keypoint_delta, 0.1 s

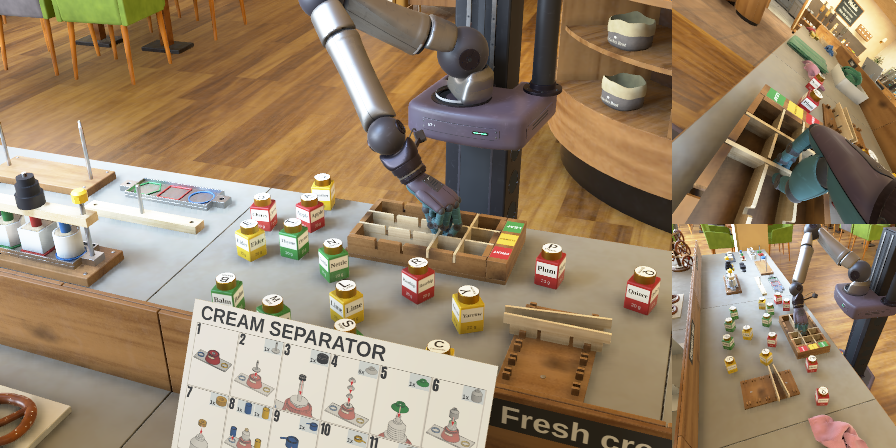R 184 838 1479, 2 100 1, 87 -1 -50, 6, tips 15 33 124, 24 52 126, 7 56 125, -10 43 56, -22 42 51. Base. Camera 881, -2 48 88, 100 5 0

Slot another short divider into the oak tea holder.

R500497500483501510518501490t500493500i500516500m500510500r500498506l500499504 B500500500
